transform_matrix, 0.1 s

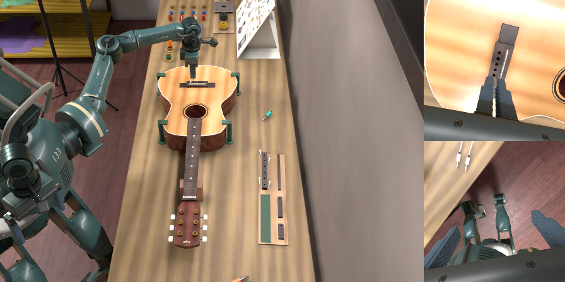R 324 -139 1152, 0 0 -100, 0 -100 0, 110. L 60 747 942, -2 1 -100, 59 -81 -2, 6. Base. Camera 1122 -474 2132, -45 56 -69, 79 61 -2
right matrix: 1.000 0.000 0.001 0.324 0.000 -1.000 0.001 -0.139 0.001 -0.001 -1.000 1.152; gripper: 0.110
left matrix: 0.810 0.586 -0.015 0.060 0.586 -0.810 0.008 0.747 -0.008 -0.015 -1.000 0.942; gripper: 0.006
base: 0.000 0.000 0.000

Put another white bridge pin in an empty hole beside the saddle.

right matrix: 1.000 0.000 0.000 0.324 0.000 -1.000 0.002 -0.139 0.000 -0.002 -1.000 1.152
left matrix: 0.811 0.584 -0.016 0.059 0.584 -0.811 0.006 0.749 -0.009 -0.014 -1.000 0.938; gripper: 0.000
